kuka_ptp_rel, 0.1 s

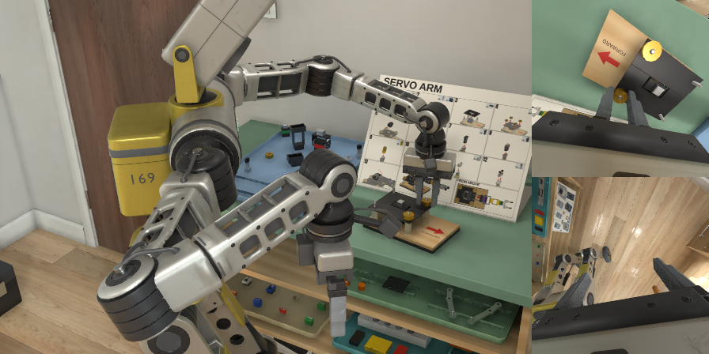R joints 97 110 -74 134 -76 108 -155, 219 -409 249, 0 0 -100, 0 -100 0, 110. L joints 84 25 -97 67 -91 79 -77, 546 153 69, -1 -1 -100, -87 50 0, 23. Torso joints 415. Base. Camera 90 -1194 876, 5 88 -46, 99 -9 -6

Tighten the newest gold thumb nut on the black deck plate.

L: PTP_REL {A1 -0.02, A2 -0.06, A3 0.04, A4 -0.10, A5 0.02, A6 0.07, A7 -7.06}
L: GRIP(14.7)
